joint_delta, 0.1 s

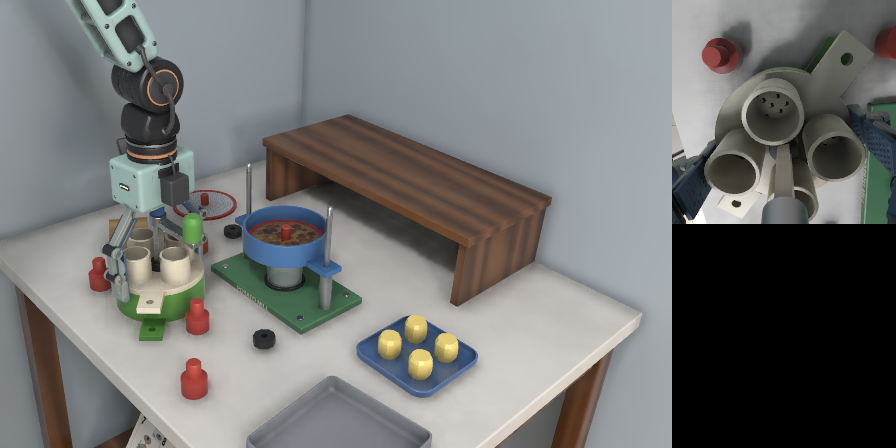R joints -25 33 -12 121 14 28 82, 424 105 40, -1 -1 -100, 98 19 -1, 123. Torso joints 328. Base. Camera -9 -680 607, 62 63 -48, 73 -68 6

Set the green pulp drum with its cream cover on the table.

R501503501499501498499515 B500500500
